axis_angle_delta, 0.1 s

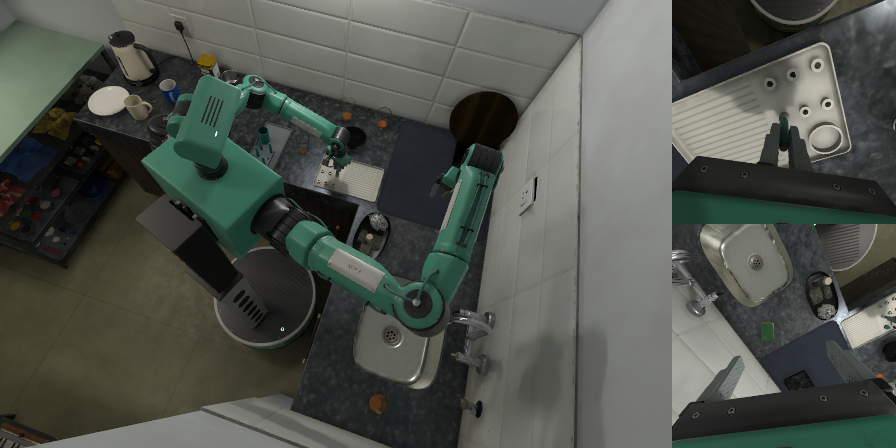R 427 -547 1362, 0 0 -100, 0 100 0, 110. L 570 -44 911, 0 -1 -100, 17 98 -1, 12. Base. Camera -169 -551 2223, 35 23 -91, 62 -79 4

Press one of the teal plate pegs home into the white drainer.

right position: 0.0 0.0 0.0; rotation: 0.00 1.00 -0.04 0.1
left position: -0.2 0.1 -0.2; rotation: -0.20 -0.98 0.00 0.2; gripper: 0.0
base: 0.0 0.0 0.0
